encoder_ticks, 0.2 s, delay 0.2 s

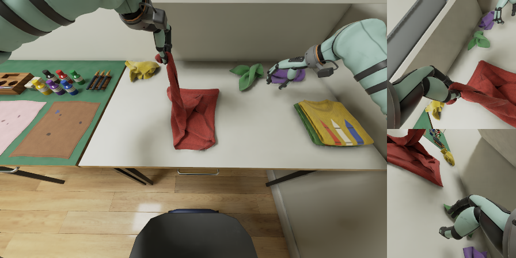R joints 67 68 -30 80 117 -86 0, 635 -316 892, 0 0 -100, 69 72 0, 33, tips 13 16 104, 17 62 106, 3 62 105. L joints 108 58 -61 101 105 -95 78, 588 79 1018, 1 0 -100, -94 34 0, 0, tips 14 -31 105, 18 -44 106, 4 -36 104. Torso joints 132. Base. Head 0 41. Camera 221 -1 1221, 53 0 -85, 0 -100 0
2813,2824,1711,2962,3384,1067,2049,33,13,16,104,17,62,106,3,62,105,3282,2704,1352,3195,3247,962,2941,0,14,-31,105,18,-44,106,4,-36,104,132,0,0,2048,2049,2519

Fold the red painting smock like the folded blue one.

2813,2824,1711,2962,3384,1067,2048,33,13,16,104,17,62,106,3,63,105,3350,2704,1271,3219,3260,875,3193,0,20,-74,77,14,-15,88,5,-24,96,132,0,0,2048,2048,2518
